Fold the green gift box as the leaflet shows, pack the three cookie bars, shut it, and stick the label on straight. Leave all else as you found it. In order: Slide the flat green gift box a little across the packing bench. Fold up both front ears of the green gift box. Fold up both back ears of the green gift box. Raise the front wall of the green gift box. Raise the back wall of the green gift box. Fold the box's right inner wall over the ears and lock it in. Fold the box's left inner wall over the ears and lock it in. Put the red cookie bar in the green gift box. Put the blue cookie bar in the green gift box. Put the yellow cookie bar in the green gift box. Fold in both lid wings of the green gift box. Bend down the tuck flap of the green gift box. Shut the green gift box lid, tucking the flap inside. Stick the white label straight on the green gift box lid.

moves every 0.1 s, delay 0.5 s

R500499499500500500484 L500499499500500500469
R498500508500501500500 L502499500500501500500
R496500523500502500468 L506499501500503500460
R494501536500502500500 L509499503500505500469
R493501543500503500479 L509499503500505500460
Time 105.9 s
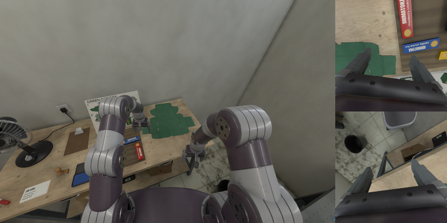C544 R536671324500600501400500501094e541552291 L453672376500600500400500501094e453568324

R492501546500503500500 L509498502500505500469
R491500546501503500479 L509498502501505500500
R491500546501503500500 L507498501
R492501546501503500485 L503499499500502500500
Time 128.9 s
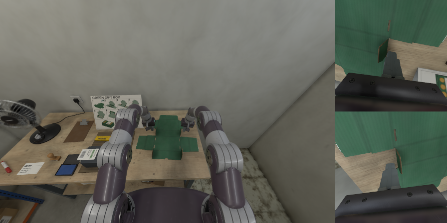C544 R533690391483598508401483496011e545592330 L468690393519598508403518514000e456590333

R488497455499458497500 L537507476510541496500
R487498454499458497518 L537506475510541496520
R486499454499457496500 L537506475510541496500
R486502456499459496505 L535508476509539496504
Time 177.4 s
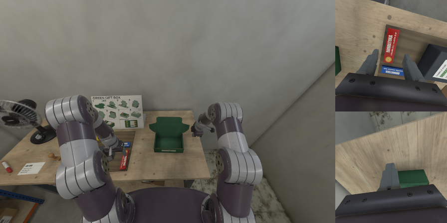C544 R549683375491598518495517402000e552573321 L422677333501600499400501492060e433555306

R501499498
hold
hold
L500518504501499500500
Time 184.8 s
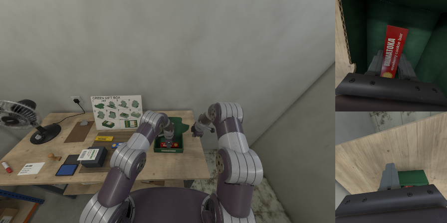C544 R549683375491598518495517402000e551572320 L501704366501600500503500600038e483591327

L498464497
L496454496
L485457496
L468470497
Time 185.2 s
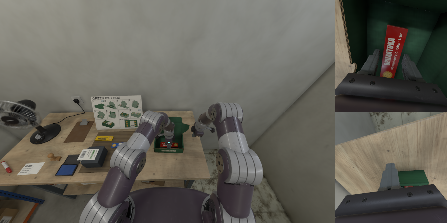C544 R549683375491598518495517402000e551572320 L501704366501600499503501600057e483589327

L454483498500500500503
L448490499
L447493499
L447494498
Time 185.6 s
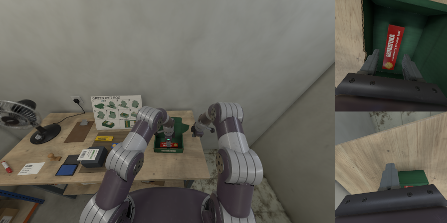C544 R549683375491598518495517402000e551572320 L499688365501600500503500600057e480576322

L447494498
L447495498
L447495498500499501500
L446496498499498501500
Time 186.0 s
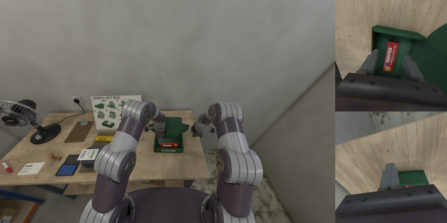C544 R549683375491598518495517402000e552572320 L481681365501600500503500600060e467569321

L446497498500497501500
L447498498500497501500
L447498498500497501500
L447498498500497501500
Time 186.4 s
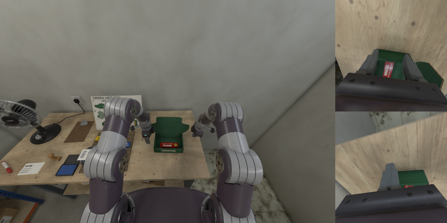C544 R549683375491598518495517402000e552572320 L456679364501600500503500600060e454566321

L447498498500496501500
L447498498500496501500
L449497499500497501500
L454498498500498501500
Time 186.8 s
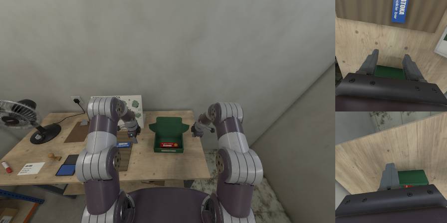C544 R550683375491598518495517402000e552572320 L437678364501600500499500600060e442566320

L466499498500498501500
L484499499
hold
hold
